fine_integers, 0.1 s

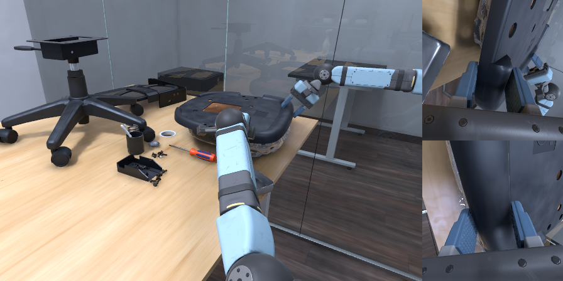R 611 -628 135, 56 20 -80, 78 20 59, 48. L 662 -299 135, 17 -83 -53, 9 -52 85, 39. Camera 338 455 492, 45 -79 -42, -86 -50 2
61114,-62819,13491,16296,21514,7478,4767,66175,-29949,13498,21219,2018,1290,3887

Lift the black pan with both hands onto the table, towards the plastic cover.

60299,-58898,13880,16240,21508,7401,3846,65263,-26012,13672,21205,1889,1280,47
